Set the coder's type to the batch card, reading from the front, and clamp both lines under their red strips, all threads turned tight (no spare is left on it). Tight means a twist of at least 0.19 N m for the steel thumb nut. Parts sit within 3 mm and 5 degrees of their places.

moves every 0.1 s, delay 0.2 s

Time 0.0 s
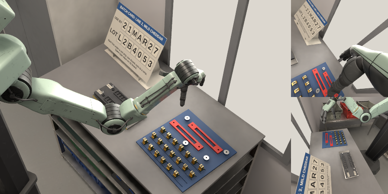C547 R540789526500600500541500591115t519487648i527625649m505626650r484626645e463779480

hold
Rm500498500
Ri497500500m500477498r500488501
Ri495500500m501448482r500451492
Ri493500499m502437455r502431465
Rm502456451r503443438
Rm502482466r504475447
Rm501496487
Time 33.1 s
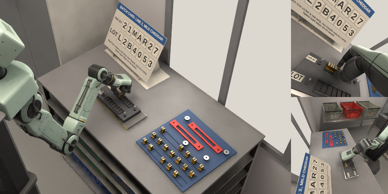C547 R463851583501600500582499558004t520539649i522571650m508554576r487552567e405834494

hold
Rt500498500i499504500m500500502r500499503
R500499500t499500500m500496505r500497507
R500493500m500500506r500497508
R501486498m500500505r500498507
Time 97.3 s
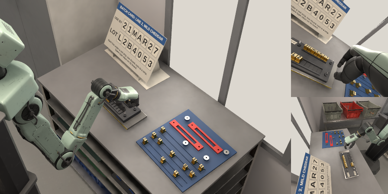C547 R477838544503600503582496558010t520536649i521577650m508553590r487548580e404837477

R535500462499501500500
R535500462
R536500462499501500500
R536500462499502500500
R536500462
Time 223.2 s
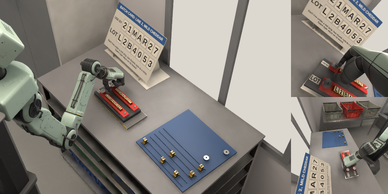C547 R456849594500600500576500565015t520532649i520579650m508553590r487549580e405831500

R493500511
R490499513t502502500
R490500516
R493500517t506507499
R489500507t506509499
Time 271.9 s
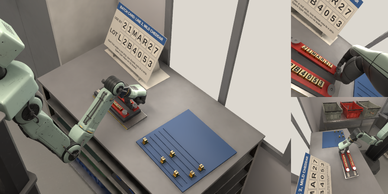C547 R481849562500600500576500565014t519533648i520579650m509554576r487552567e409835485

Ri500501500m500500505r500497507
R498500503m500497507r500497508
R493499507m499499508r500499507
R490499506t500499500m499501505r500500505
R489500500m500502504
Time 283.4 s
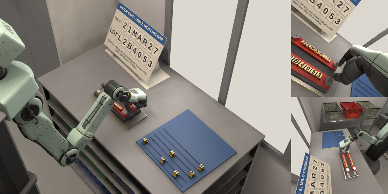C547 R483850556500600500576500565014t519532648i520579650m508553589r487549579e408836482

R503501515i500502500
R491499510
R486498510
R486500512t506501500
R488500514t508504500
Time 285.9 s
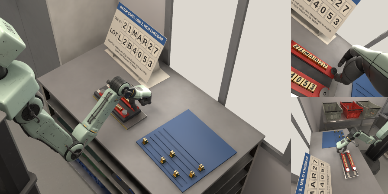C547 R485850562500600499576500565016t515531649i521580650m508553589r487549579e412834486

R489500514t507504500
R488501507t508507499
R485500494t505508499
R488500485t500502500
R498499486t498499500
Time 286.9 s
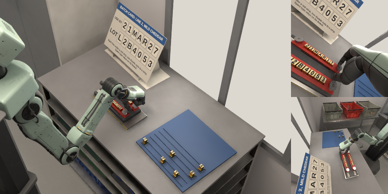C547 R480850558500600500576500565018t519532648i520586651m508553589r487549579e408836482

R508500506i500494499
R508500512i500499500
R505500507500500500500i500502500
Ri500502500
R499499499
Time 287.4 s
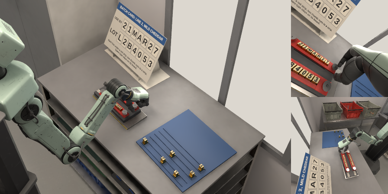C547 R484850558500600500576500565014t519532648i520579650m508553589r487549579e410835484

hold
hold
R500495500
R499489500
R496488504
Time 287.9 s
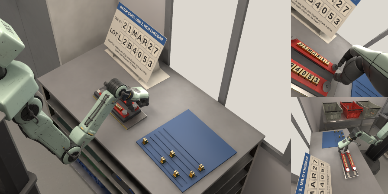C547 R484849558500600500576500565015t519532648i521579650m508553589r487549579e410835484

R492490511
R483492521
R475494530
R469497535
R466499538
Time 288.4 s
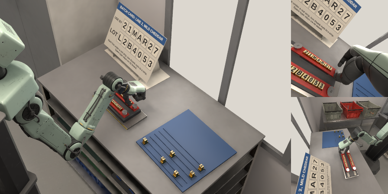C547 R477844567500600500576500565015t519532648i521580650m508553589r487549579e410834489

R466500539
R467500539
R468501538
R469502535
R474503530
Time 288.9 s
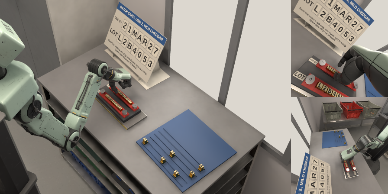C547 R459844588500600499577500564015t519532648i521580650m508553589r487549579e406831499

R480505523
R487507515
R493509508
R497510503
R498509500
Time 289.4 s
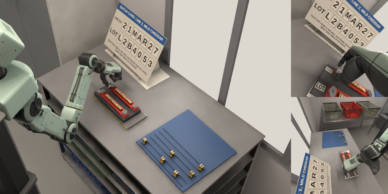C547 R449847600500600500576500564015t519532648i521580650m508553589r487549579e403830505

R493506496
R488502492
R496499491
R507499492
R513500491
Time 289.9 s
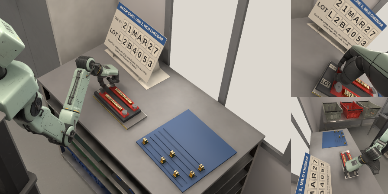C547 R446850597500600500576500565015t519532648i521580650m508553589r487549579e401831501

R516500487i498501500
R514501484i498498500
R511500487
R513500500i500494499
R515500512i500498500
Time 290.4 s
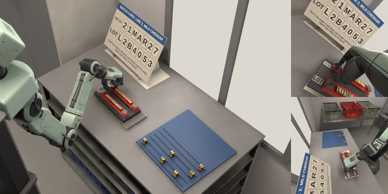C547 R453850592500600500576500565016t519532648i520581650m508553589r487549579e403832498

R507501515
R497500512
R491499511
R489499514t504502501
R490500517t507503501
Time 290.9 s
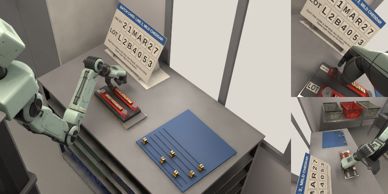C547 R454850598500600499576500565019t513528649i520580650m508553589r487549579e405830503

R491500514t509507500
R485500499t509511499
R480500483t502504499
R489499482t499500500
R504499488t497498500
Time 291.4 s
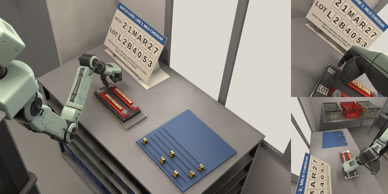C547 R447850599500600500576500565013t522534649i520580650m508553589r487549579e402831503

R513501491
R516501488i499499499
R515500484
R512500484i499495499
R508500496i500494499
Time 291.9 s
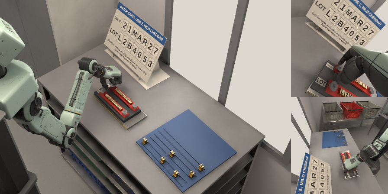C547 R451850593500600500576500565017t520532649i520584650m508553589r487549579e403832499

R505501509i500497500
R499500514i499500500
R494499512500498500500i500501500
R495498506500485500500
R498499502500471500500
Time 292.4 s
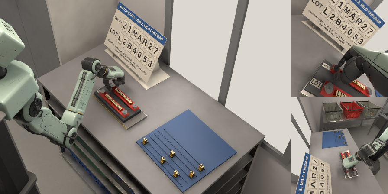C547 R452850596500600500575500566015t520532649i520580650m508553589r487549579e404831501

R501500500500464500500
R501500499500463500500
R501500499501463501500
R500499500501468501500
R501499500501482501500
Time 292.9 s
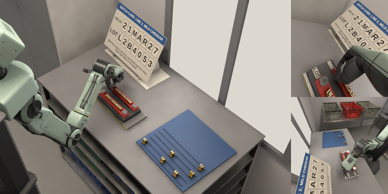C547 R452850597501600499522501598015t520532649i520580650m508553589r487549579e410830500

hold
hold
R500499500500500500500t500501500
Rt500505500i500497500
R500500500t500506500i500496500
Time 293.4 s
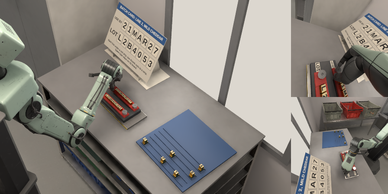C547 R452849597500600500506500600014t520533649i520580650m508553589r487549579e413829501

Rt500505500i500496500
Rt500502499i500499500
Rt501512496i502489497m500500498r500500498
Rt502522493i504479493m500500496r500500496
Rt503528490i505474490
Rm500500496r500500497
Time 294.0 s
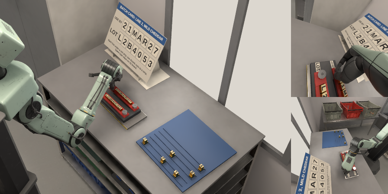C547 R452850597500600500506500600009t520537648i521576650m508553587r487549577e413829501

Rm500500496r500500497
Rm500500496r500500497
Rm500500496r500501497
Rm500500496r500501497
R500500500500506500500
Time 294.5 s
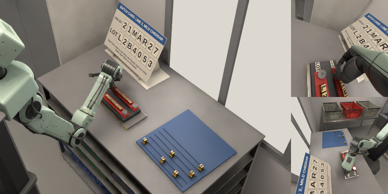C547 R452850597500600500506500600008t520537648i524576650m508553581r487549572e413829501

R500500500500515500500m500501497r500501497
R499500500500520500500
R499500500500521500500
R500500500500521500500t506526491m500500499r500501499
R500499500500521499500
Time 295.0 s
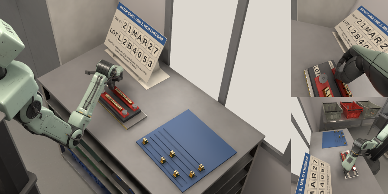C547 R452850597499600500536500593007t516538648i524575649m508554576r487551568e409831499

R500499500499521499500t509526491i501476491
R500499500499521500500
R500499500500521500500t511526491
R500499500500521499500
R500500500500521499500t512527490
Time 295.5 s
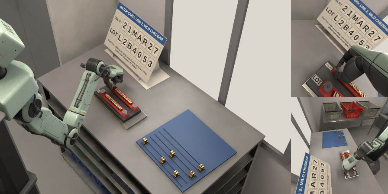C547 R451850597499600500567500574007t515538648i522574649m508554576r487552568e405831500

R500500500500521500500
R500499500499521500500
R500499500499521500500
R500500501500521500500t512527490i503477491
R500500500500521500500
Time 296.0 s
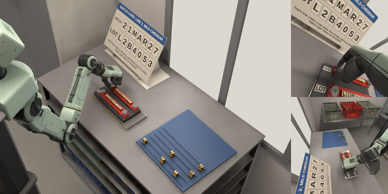C547 R452850596500600500591500542007t516538648i522574649m508554576r487552568e402829506

R500499500499521500500
R500500501499521500500
R500500501499522500500t513527490i503478492
R500499500500521500500
R500499500500515500500
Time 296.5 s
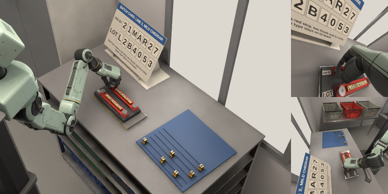C547 R452850596500600500600500502007t517538648i522574649m508554576r487552568e402825514

hold
hold
Rt515528490
hold
hold
R501499501500494500500t510518494i501485495
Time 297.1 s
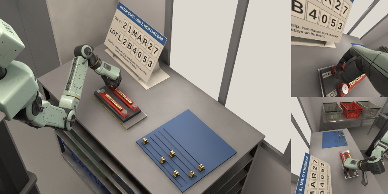C547 R451850596500600500599500490007t518538648i523574649m508554576r487552568e402823517

R501499501500488500500t502504499i500496499
R501499500500486500500t499500500i500501500
R500499500500486500500t499500500
R500499500500488500500t499500500i500501500
R500499500500491500500
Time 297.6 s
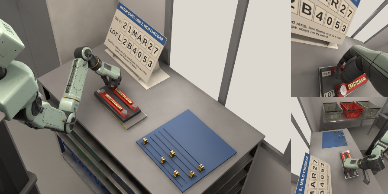C547 R452849597500600500600500510010t518535649i523576650m508554576r487552568e402826513

R500498500500493500500t499498499i500502500
R500498500500495500500i500503500
R500494499i500502500
R499490499500499500500t501498500m500499503r500499503
R498489499500498500500i499500500m500499508r500499506
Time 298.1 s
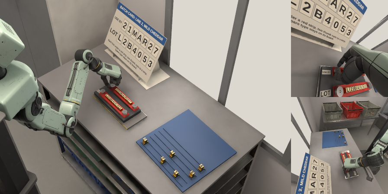C547 R452848597500600500598500522013t517534648i523579650m508554576r487552568e402827511

R496491498500496500500t502499501i498500500m500498509r500499506
R491495496500492500500i498501500m500500508r500499506
R486498494500488500500m500500503r500498505
R484499492500485500500m500500503r500499505
R483499491500483501500m500500503r500499503
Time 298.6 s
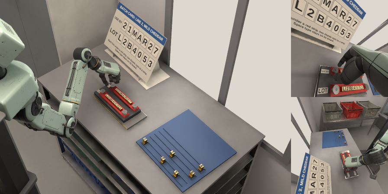C547 R449844595500600500595500531015t519532649i521580650m508552586r487550576e401828508

R483500491500484501500
R484501492500485500500
R486502493500487500500
R489504494500490501500
R493509496500494501500
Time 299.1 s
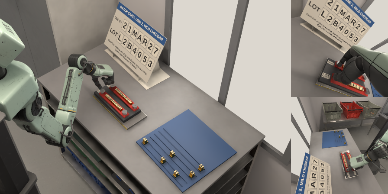C547 R439844590501600500580499559015t519532649i520580650m508552589r487548580e398833499

R497513498500497500500
R499513499
R498509500
R492505496
R488501492
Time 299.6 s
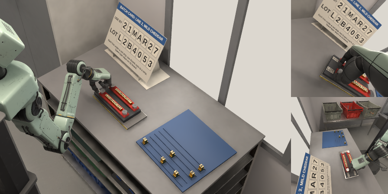C547 R437849589500600500577500564015t519532649i520580650m508552589r487548580e397834494

R496500491
R507500492
R513500491
R515501487
R514501484
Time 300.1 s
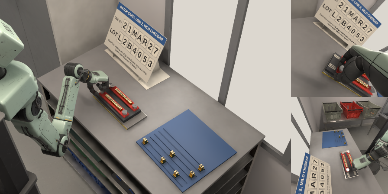C547 R436850586500600501576499565016t519532649i521583650m508552589r487548580e396835490

R510500487i499494500
R512499500500500500500i499493500
R515500513i500498500
R508501515
R497501512i500501500
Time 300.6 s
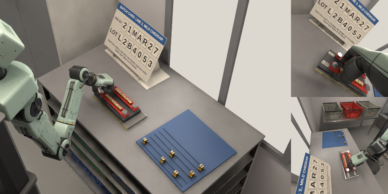C547 R443850584500600500576500564014t519532649i520579650m508552589r487548580e398835490

R491499511i500501500
R489499514t504501500
R490500517t508503500
R491500515t510507500
R485500500t510510499
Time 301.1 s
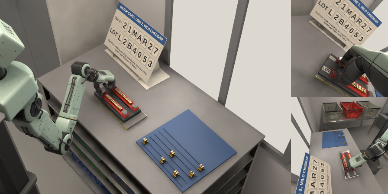C547 R440850590500600500576500565022t514524649i520580650m508552589r487548580e398834495

R479500483t503506499
R489499481t499500500
R504499488t497498500
R512501491t497498500
R516501487
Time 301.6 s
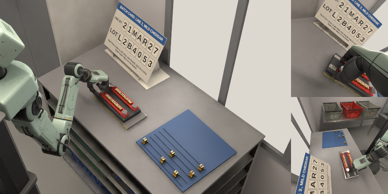C547 R434850587501600501576499565014t522534649i521581651m508552589r487548580e396835491

R515501483
R512500485
R508499497i499494498
R505501509i499497499
R500500513i500499500
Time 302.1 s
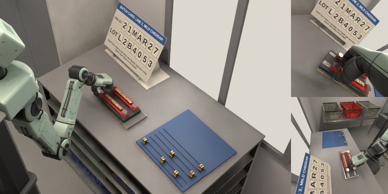C547 R441850581500600501576500565015t520532649i520580650m508552589r487548580e397836488

R495498512500497500500i500501500
R495499506500484500500i500501500
R497499502500470500500
R500500500500463500500
R501500499500462501500
